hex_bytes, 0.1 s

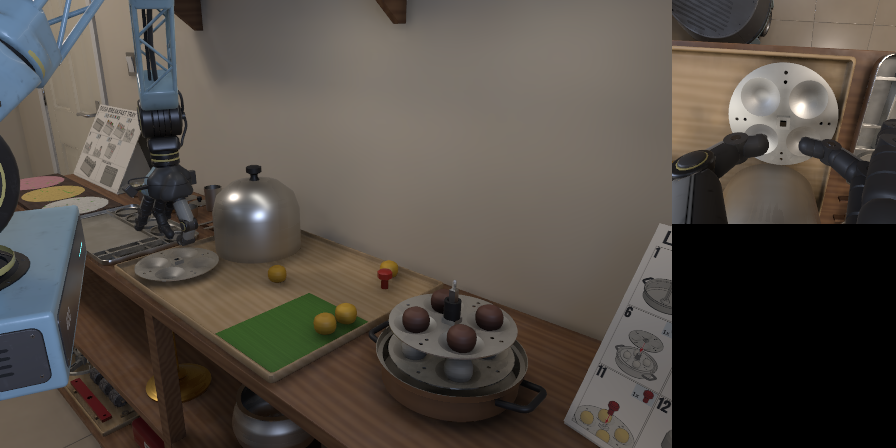R -372 432 1118, 1 100 0, -70 1 72, 35, tips 0 -30 158, 30 123 158, 0 28 160, -30 123 159. Camera 1328, 0 34 94, 100 1 0

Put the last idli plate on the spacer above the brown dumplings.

806801823800800800C4A800800800800800800800800800800800800
